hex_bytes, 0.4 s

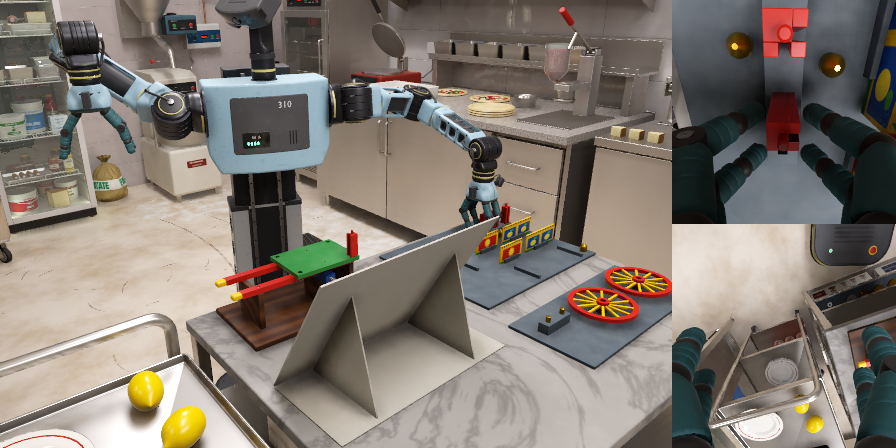R -508 280 1166, 0 100 0, 96 0 28, 112, tips 19 -66 131, 19 66 131, -19 66 131, -19 -66 131. L 393 601 1482, 0 100 0, 62 0 -78, 27, tips 18 21 131, 19 -22 131, -19 -21 131, -19 22 131. Base. Camera 645, -1 37 93, 100 2 0

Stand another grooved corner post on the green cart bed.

800800800800800800000800800800800800800800800800800800800800800800800800800FFF8007BB7D580087B7B18008737B580077D7B5800800800
